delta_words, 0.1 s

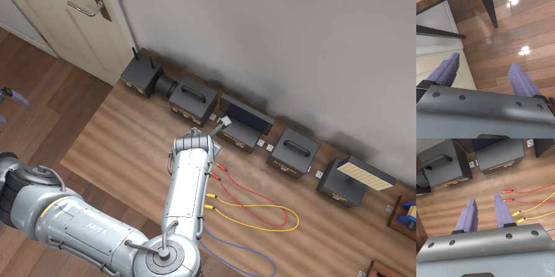R -9 980 282, 12 93 36, 81 11 -58, 34. L -695 1127 439, 32 94 -8, -81 23 -53, 94. Base. Camera 2110, -1 96 28, 100 1 0

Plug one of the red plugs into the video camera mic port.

R right 9 down 18 near 6 tipaway 2 ccw 8 tipright 2 L right 0 B500500500
